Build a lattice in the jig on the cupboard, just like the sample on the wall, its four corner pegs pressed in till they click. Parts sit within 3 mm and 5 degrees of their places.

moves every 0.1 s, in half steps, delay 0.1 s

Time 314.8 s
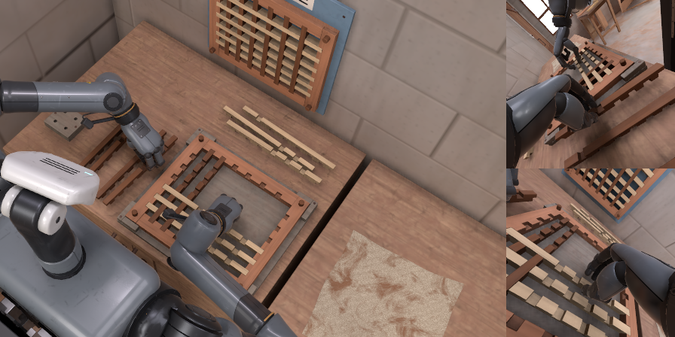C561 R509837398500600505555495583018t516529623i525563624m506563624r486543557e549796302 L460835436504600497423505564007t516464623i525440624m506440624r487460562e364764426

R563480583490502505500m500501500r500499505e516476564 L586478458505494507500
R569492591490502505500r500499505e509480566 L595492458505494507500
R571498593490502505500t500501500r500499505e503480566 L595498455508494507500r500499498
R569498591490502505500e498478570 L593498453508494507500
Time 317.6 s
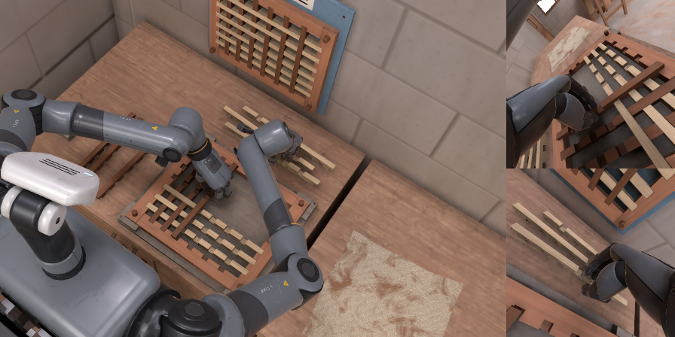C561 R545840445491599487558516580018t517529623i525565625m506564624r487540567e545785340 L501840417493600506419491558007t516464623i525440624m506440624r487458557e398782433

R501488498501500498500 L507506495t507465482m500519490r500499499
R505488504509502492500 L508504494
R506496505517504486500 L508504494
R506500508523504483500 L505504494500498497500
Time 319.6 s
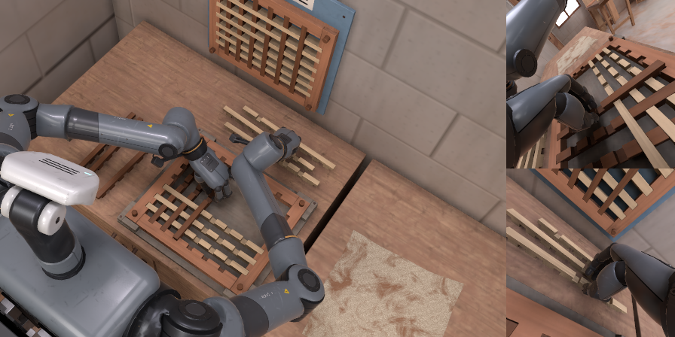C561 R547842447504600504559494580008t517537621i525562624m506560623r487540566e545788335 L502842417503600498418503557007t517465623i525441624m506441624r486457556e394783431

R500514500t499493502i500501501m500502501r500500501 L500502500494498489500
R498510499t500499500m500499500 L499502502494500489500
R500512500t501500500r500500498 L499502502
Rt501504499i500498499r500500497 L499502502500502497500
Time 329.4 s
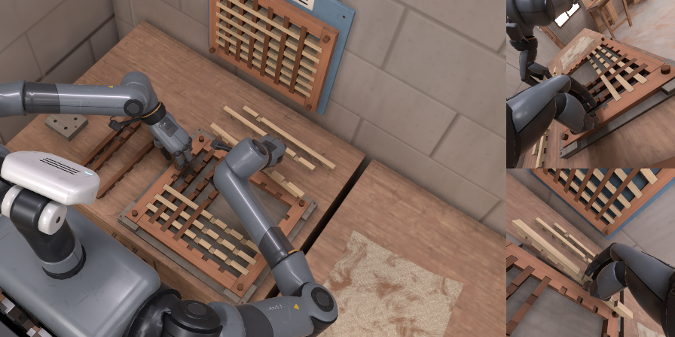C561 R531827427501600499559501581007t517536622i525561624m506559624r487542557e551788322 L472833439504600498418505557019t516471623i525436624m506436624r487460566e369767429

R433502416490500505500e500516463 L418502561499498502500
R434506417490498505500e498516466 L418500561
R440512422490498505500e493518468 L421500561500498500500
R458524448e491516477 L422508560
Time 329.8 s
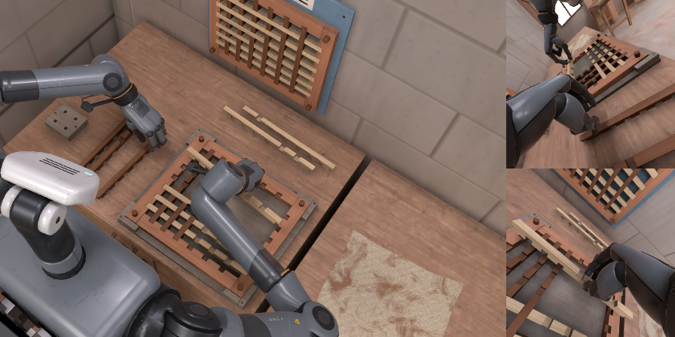C561 R517827409498600493558507581007t517536622i525561624m506559624r487542557e551792314 L454833452504600497417505556019t516471623i525436624m506436624r487460567e361761425

R478534473496500502500e492512485 L427516554
R492526491 L453528536
R497512497t504532484m500482490r500501500 L479534519
L495524503
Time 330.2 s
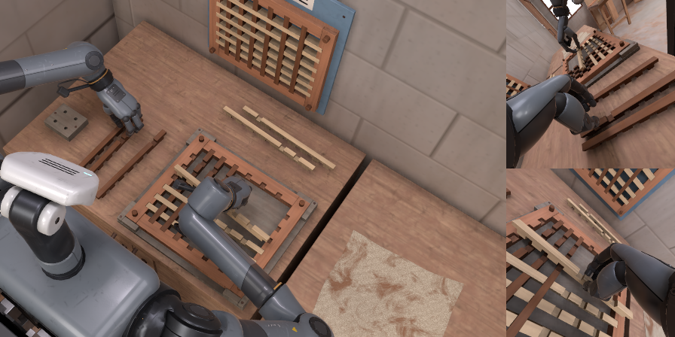C561 R512833404497600491558509581007t517536622i525561624m506559624r487542557e550793312 L442837462505600497417506555019t516471623i525436624m506436624r487460567e360762424

L498508499
hold
hold
R500506500500496500500 L500506500500498500500t501498500i500502500m500502500
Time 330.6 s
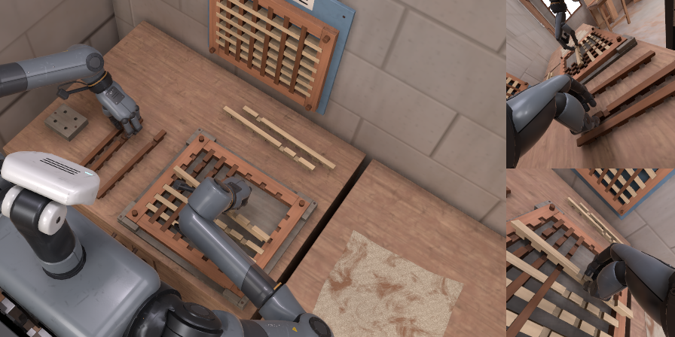C561 R512833404497600491558510581007t516536622i525561624m506559624r486543557e550793312 L441839462504600497417505555019t516471623i525436624m506436624r487460567e360762424

R500512497502490501500 L502514501t501496500i500501500m500501500
R501514496502488501500 L501520498t502486496i500506498m500506498r500499498
R501512496503488500500 L501520498t500498500i500501500m500501500r500499500
R501510496 L500516500t501490497i500505499m500505498r500500498
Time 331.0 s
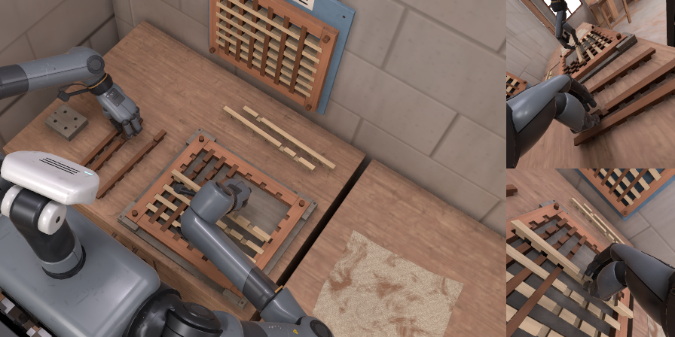C561 R513835403497600491552509585007t516536622i525561624m506559624r486543557e551793309 L441843462504600497416505555007t518463622i525439623m506439623r487459566e361764424

R503508497 L500512500t499507502i500498501m500498501r500500501
R503508500 L500512500t499508502i500498501
R502510501 Lt499510503m500497502
R499510502 L500508500t499507502i500498501m500498502
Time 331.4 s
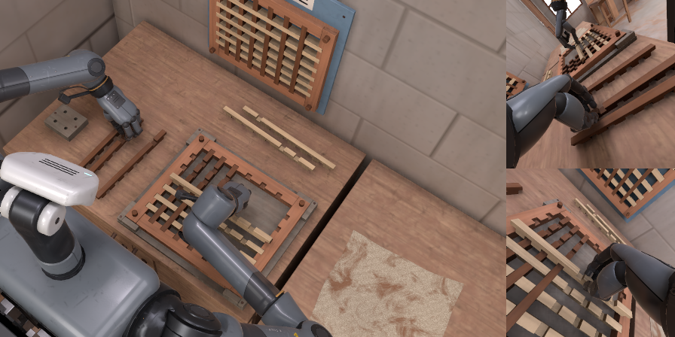C561 R513837403497600492551508586007t516536622i525561624m506559624r486543557e551793308 L441845462504600497416505555014t517468623i525438624m506438624r487459566e361766424

R499510502 Lt500502500m500499500
R498508499502500501500 Lt500499500i500501500
R498508499 Lt500497499i500501499
R502506501502500501500 Li500501500
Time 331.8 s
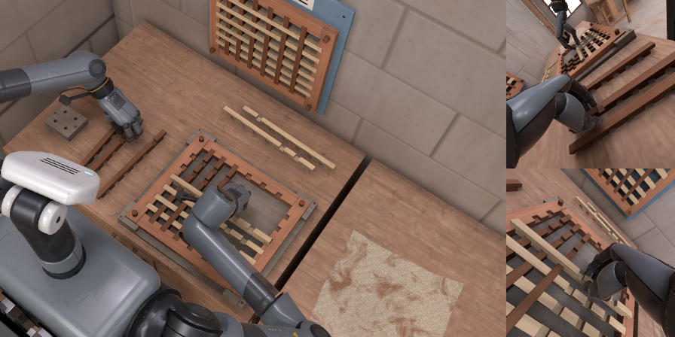C561 R513839403497600492551508586007t516536622i525561624m506559624r486543557e550794308 L441845462504600497416505555017t517471624i525437625m506437624r487459566e361766424

R505504507
R506504508
R508504507
R508502507
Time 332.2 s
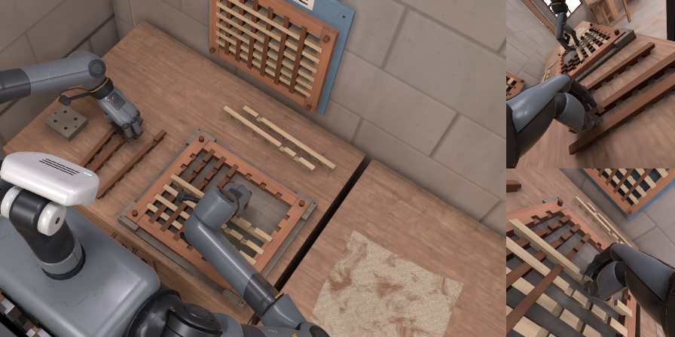C561 R513840404496600493551508586007t516536622i525561624m506559624r486543557e550794308 L441845462504600497416505555015t516469623i525438625m506437624r487459566e361766424

R506502505
R503502505
R499502504504500498500
R496502502511500494500
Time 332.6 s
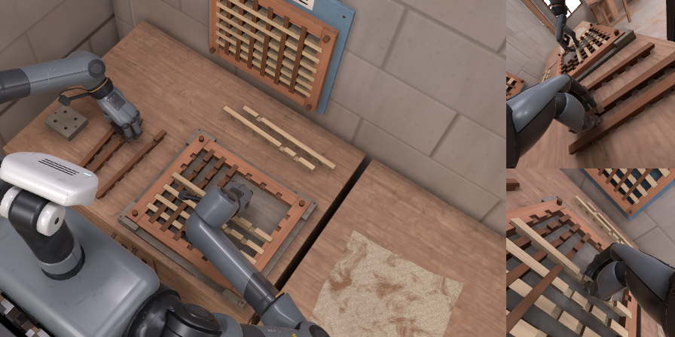C561 R514840405496600493551508586007t516535622i525560624m506559624r486543557e550794308 L441845462504600497416505555015t516469623i525438625m506437624r487459566e361766424

R495502496518500489500
R495502493520500486500
R494502492519500487500e499502483
R497502495508500497500e502498491
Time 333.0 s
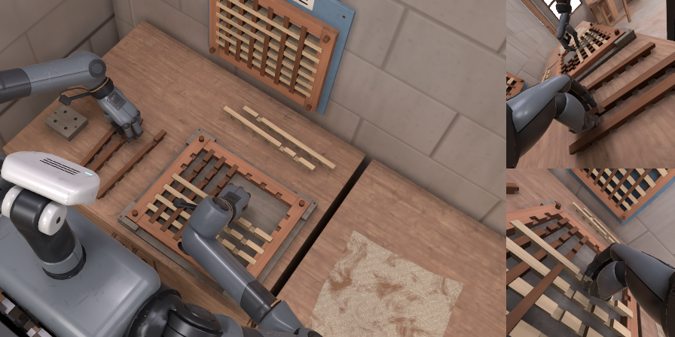C561 R513841404505600505551493586007t516536622i525560624m506559624r486543557e549795304 L441845462504600497416505555015t516469623i525438625m506437624r487459566e361766424

R500502497497498503500
hold
hold
hold
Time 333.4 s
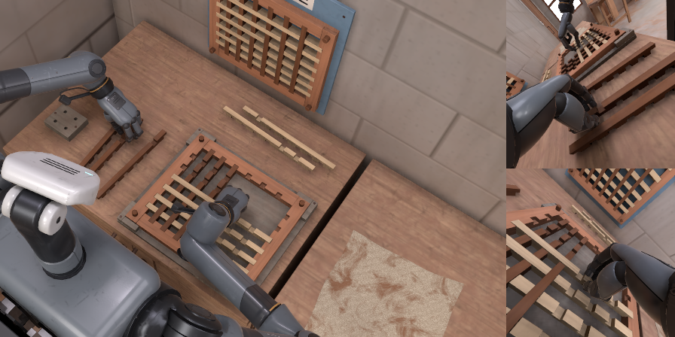C561 R513841404505600506550493586007t516536622i525560624m506559624r486543557e550795304 L441845462504600497416505554015t516469623i525438625m506437624r487459566e361766424

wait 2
R500502500502500501500t503517494i499491497m500490496 Lt500496500i499506499m500504500
Rt500501500i500499500m500499500
R502504501t500499500i500501500m500501500 Lt500496500i499506499m500504500
R500504500t500499500i500502500m500502500 Lt501499500i500501500m500500499
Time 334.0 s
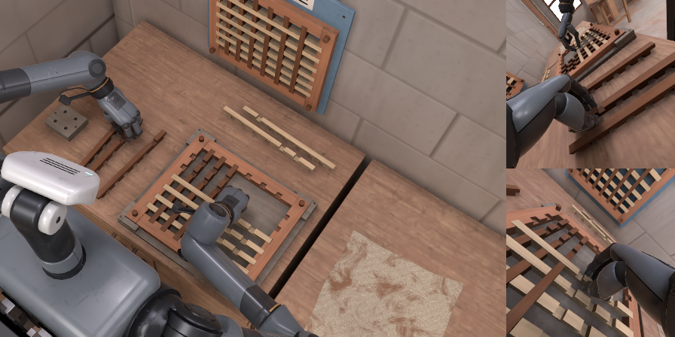C561 R513841404504600506550492586010t516534623i525561624m506560624r486543557e550795304 L441845462504600497416505554011t516468624i525441625m506440625r487459566e361766424

Rt500499499i500502499m500502499 Lt502485495i499507497m500506497r500500499
Ri500502500m500502500 L500498500t504470487i499514494m500512494r500500497
R500498500 L500488500t505462480i498520491m500517491
R500492500t500499500 L500474500t506464481r500500497
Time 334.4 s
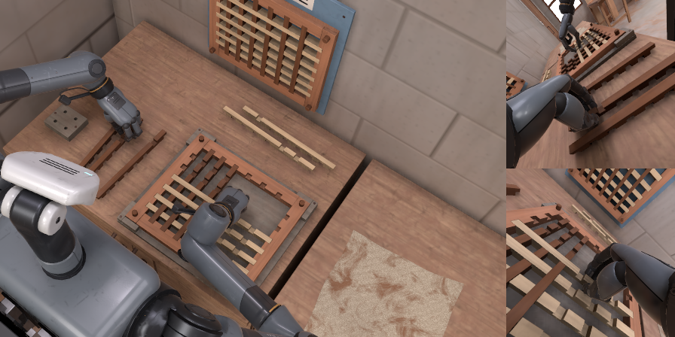C561 R513842404504600506550492586014t516532622i525564624m506562624r486543557e549795303 L441845462504600497416505555008t516465623i525441625m506440624r487459565e361765424

R504476501i500498500 L500454500t506465482i498521491m500517491r500500497
R512462505t500498500r500500501 L503436497e490460502
R540458518499502502500t500498501i500499500m500501500r500499505 L520430486r500500497
R572462533497504503500i500501500r500497507 L542438476500500503500
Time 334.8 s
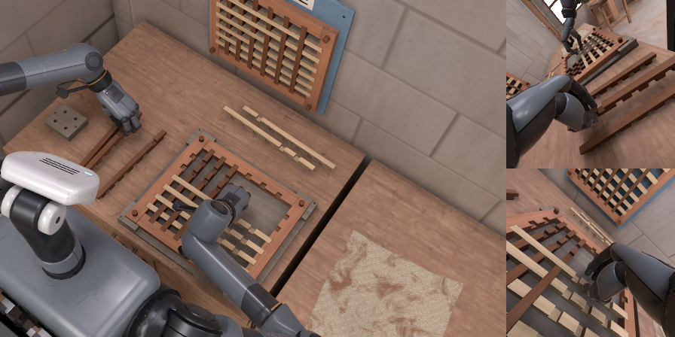C561 R515836405504600506550492586015t516531622i525562624m506562624r486543557e552792304 L442834462504600498416505554008t516465623i525441625m506440624r487459561e359758424

R592474543497504503500r500498507e525464511 L567464462502502504500r500499497
R600486547497504500500r500499505e524464515 L586488453502502504500
R600492549497504500500e518470518 L593498448502500504500
R600492549497506500500r500500502e513474522 L591498446503500503500r500499498
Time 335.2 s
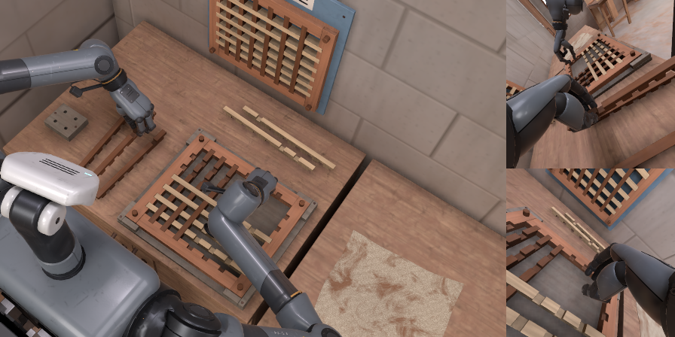C561 R535831414503600504553495585017t516530623i525564624m506563624r487541565e556785307 L457828453501600499417502555008t516465623i525441625m506440624r487458558e365761428

R600490549499506502500t501500500e512474526 L590498445503500503500
R600490547499504502500 L590500445503502503500
R600492547497504500500 L590500448505502504500
R596492545499504502500 L590500448505500504500
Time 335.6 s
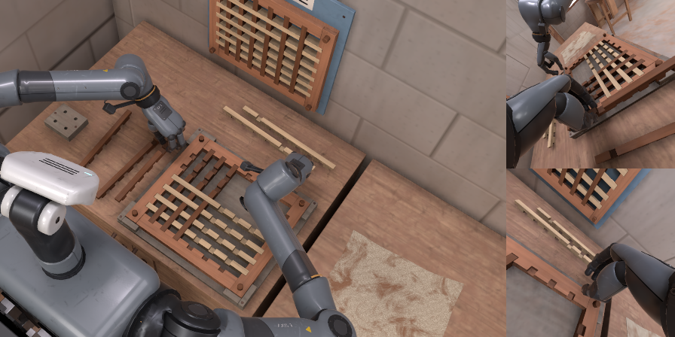C561 R556829424501600502556498583017t517530623i525564624m506563624r487541567e558780314 L476828442498600501417498556008t516465623i525441625m506440624r486457556e377768433

R576494537500504500500 L590500448502500504500
R553494524 L591498446502500504500
R526496512500502500500 L590498445505500504500
L588500447505502504500
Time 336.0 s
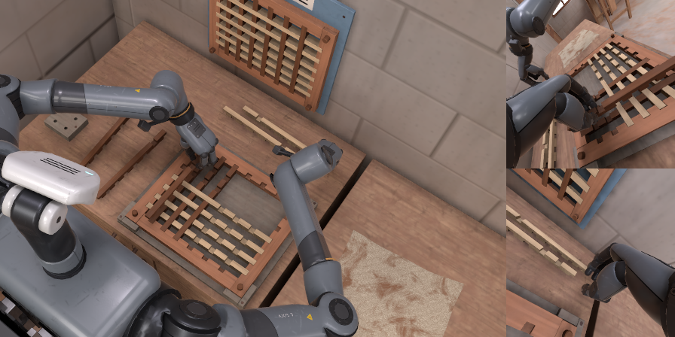C561 R571828431500600501558499581017t517530623i525564624m506563624r487541567e558778320 L496828431494600503417494556008t516465623i525441625m506440624r486457556e395774436

L587504448503502503500e588512502
L580512453503500503500
L554524468
L524532484
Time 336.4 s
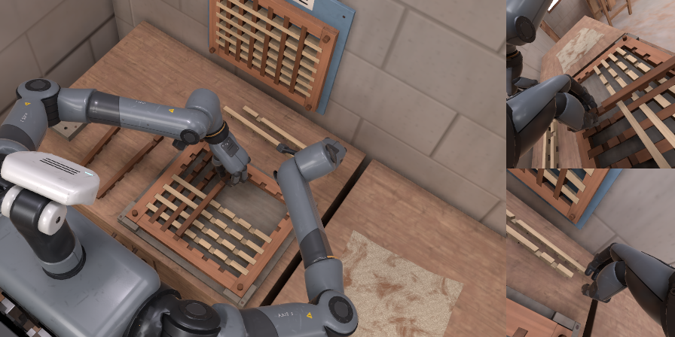C561 R571828431500600501558499581017t517530623i525564624m506563624r487541567e558778320 L514830420491599505418490556008t516465623i525441625m506440624r486457556e412777435

L505524497501500498500
hold
L497500500
hold
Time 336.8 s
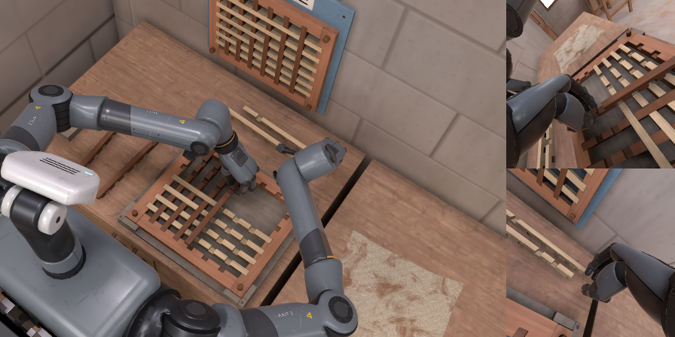C561 R571828431500600501558499581017t517530623i525564624m506563624r487541567e558778320 L515834419491599506418489556008t516465623i525441625m506440624r486457556e413779434

L500502500
L497512500
L497520500498498499500
L499518502
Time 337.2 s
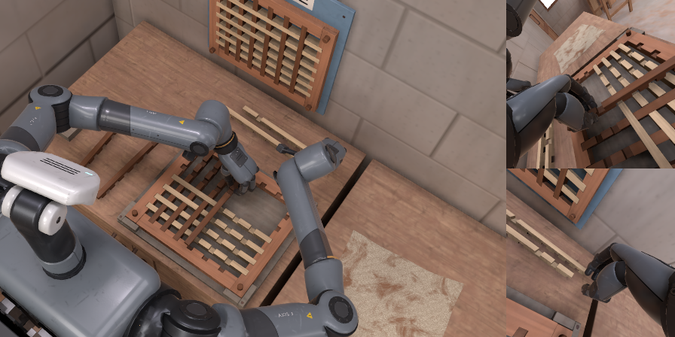C561 R571828431500600501558499581017t517530623i525564624m506563624r487541567e558778320 L515835419491599506418490556008t516465623i525441625m506440624r486457556e412780434

L502510504
L503508503
L500508500
R502500501 L498508499
